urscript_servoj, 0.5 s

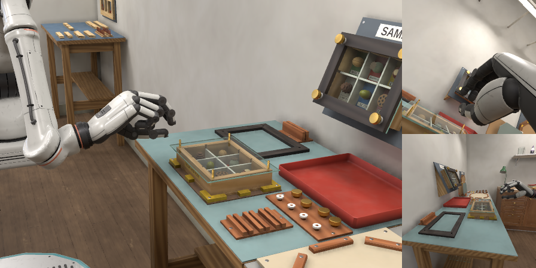R joints 82 35 112 -37 -118 72, 416 -463 157, 91 0 -42, 42 0 91, 15, tips 21 48 177, 34 86 179, 9 83 177, -14 57 94, -30 55 85. Torso joints 469. Base. Camera 44 -1599 555, 36 87 -33, 92 -38 1
servoj([1.4326, 0.6138, 1.9617, -0.6508, -2.0627, 1.2577])
rq_move(227)
set_thumb([0.021, 0.048, 0.177])
set_index([0.034, 0.086, 0.179])
set_middle([0.009, 0.083, 0.177])
set_ring([-0.014, 0.057, 0.094])
set_little([-0.030, 0.055, 0.085])
set_torso([0.469])
set_base([0.000, 0.000, 0.0000])

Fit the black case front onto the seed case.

rq_move(71)
set_thumb([0.021, -0.016, 0.176])
set_index([0.022, 0.148, 0.177])
set_middle([0.009, 0.061, 0.108])
set_base([0.000, 0.000, 0.0005])
